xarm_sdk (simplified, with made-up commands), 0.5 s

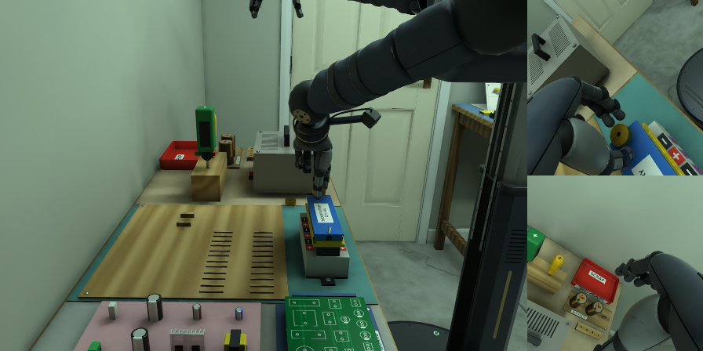R 484 -155 437, 0 0 -100, 100 0 0, 96, tips 15 -12 123, 21 106 124, 4 106 125, -13 107 122, -28 104 102. L 379 215 102, -1 0 -100, 14 99 0, 32, tips 15 -23 125, 24 -70 125, 6 -70 125, -10 -41 64, -22 -40 58. Base. Camera 443 1026 430, 6 -93 -35, -100 -6 1
right.set_servo_cartesian([484.4, -155.2, 437.2, -179.9, 0.0, 90.0])
right.set_gripper_position(850)
right.move_thumb(14.9, -12.0, 123.1)
right.move_index(21.1, 105.6, 124.2)
right.move_middle(3.9, 106.3, 125.3)
right.move_ring(-12.5, 106.7, 121.6)
right.move_little(-28.1, 104.4, 102.2)
left.set_servo_cartesian([379.4, 214.8, 101.5, 180.0, -0.4, 172.0])
left.set_gripper_position(284)
left.move_thumb(15.0, -23.2, 124.5)
left.move_index(23.9, -70.3, 125.5)
left.move_middle(6.0, -70.1, 125.2)
left.move_ring(-9.6, -40.8, 64.1)
left.move_little(-21.8, -39.7, 58.1)
base.move(0.0, 0.0, 0.0)

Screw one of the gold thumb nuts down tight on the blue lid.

right.set_servo_cartesian([484.4, -155.7, 436.7, -180.0, 0.0, 90.0])
left.set_servo_cartesian([378.5, 214.3, 101.2, 179.9, -0.2, 210.4])
left.set_gripper_position(172)
left.move_thumb(15.0, -30.6, 124.5)
left.move_index(23.9, -62.7, 125.5)
left.move_middle(6.0, -63.0, 125.2)
left.move_ring(-9.6, -40.8, 65.8)
left.move_little(-20.9, -38.8, 59.3)
